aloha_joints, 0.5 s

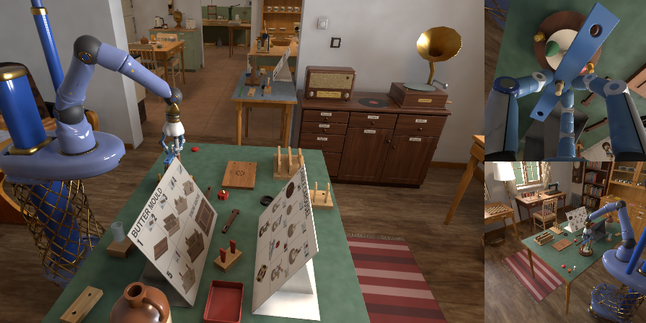R joints 28 34 41 107 -28 53 26, 484 25 179, -8 -1 -100, 100 1 -8, 23, tips 0 -26 146, 12 11 143, -12 11 143. Torso joints 574. Base. Camera 896 -1120 801, -8 87 -49, 99 10 1
[0.495, 0.601, 0.719, 1.874, -0.484, 0.932, 0.451, 0.16, 0.000, -0.026, 0.146, 0.012, 0.011, 0.143, -0.012, 0.011, 0.143, 0.574, 0.000, 0.000, 0.000]

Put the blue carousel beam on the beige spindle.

[0.478, 0.628, 0.697, 1.884, -0.509, 0.895, 0.468, 0.06, 0.000, -0.015, 0.142, 0.009, 0.006, 0.141, -0.008, 0.004, 0.141, 0.575, 0.000, 0.000, 0.000]
